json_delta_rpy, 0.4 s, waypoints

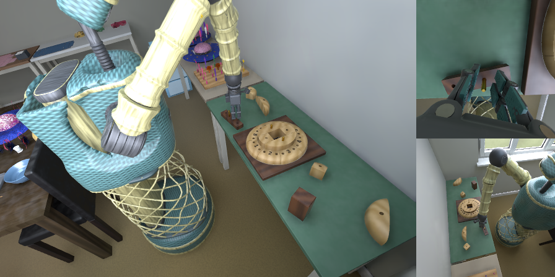R 534 118 67, 0 0 -100, -16 -99 0, 34. Base. Camera 335 -764 803, 1 71 -71, 97 -17 -15

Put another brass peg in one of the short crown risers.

{"arm": {"position": {"x": 0.1, "y": 0.2, "z": -0.1}, "grip": 0.00}}
